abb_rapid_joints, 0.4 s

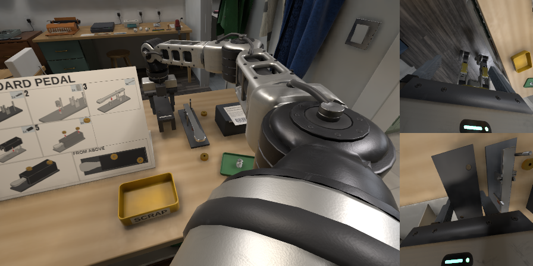R joints 87 63 -93 59 -88 85 -139, 485 -521 77, 0 0 -100, -71 -71 0, 58. L joints 132 43 -102 107 -56 98 -117, 367 168 315, 0 0 -100, 0 -100 0, 110. Torso joints 389. Base. Head -61 40. Camera 82 -74 452, 37 -67 -64, -87 -49 0
T_ROB_R: MoveAbsJ [86.7,63.2,-92.7,58.9,-88.4,84.6,-139.5], vmax, fine, tool0;
T_ROB_R: g_MoveTo 57.6;
T_ROB_L: MoveAbsJ [132.1,43.5,-102.3,107.4,-56.2,97.7,-117.0], vmax, fine, tool0;
T_ROB_L: g_MoveTo 110.0;
Set_torso [389.4];
Set_base [0.0,0.0,0.0];
Set_head [-60.9,39.9];

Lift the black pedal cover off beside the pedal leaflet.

T_ROB_R: MoveAbsJ [81.8,62.2,-93.0,57.2,-87.6,79.3,-140.2], vmax, fine, tool0;
T_ROB_R: g_MoveTo 47.3;
